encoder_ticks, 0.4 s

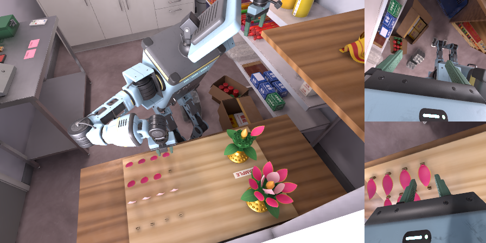R joints 130 85 -92 138 -82 96 -99, 329 -354 82, 1 0 -100, 47 88 0, 47. L joints 64 130 10 123 148 -107 33, 213 362 341, 0 0 -100, 0 -100 0, 110. Torso joints 392. Base. Camera 737 -523 890, -49 34 -81, 65 76 -7
3532,3019,998,3622,1115,3137,926,47,2774,3522,2167,3453,3731,832,2424,110,392,0,0,2048

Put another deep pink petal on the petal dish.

3527,3025,996,3628,1106,3137,902,47,2774,3522,2167,3453,3731,832,2424,110,392,0,0,2048
